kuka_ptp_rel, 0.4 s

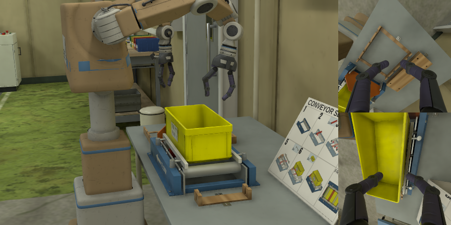R joints 110 11 -124 74 -75 41 151, 400 -202 271, -28 1 -96, 96 -5 -28, 50, tips 0 -34 146, 0 33 147. L joints 111 39 -118 120 -70 6 28, 337 273 235, 0 0 -100, 77 64 0, 24, tips 0 21 146, 0 -20 147. Torso joints 622. Base. Camera -177 -1708 613, 25 94 -24, 96 -26 -3

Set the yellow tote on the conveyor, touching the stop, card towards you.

R: PTP_REL {A1 2.68, A2 -0.54, A3 -1.83, A4 0.59, A5 0.82, A6 2.77, A7 0.32}
L: PTP_REL {A1 -0.04, A2 -0.02, A3 -0.02, A4 -0.07, A5 0.02, A6 -0.01, A7 -0.05}
L: GRIP(24.1)
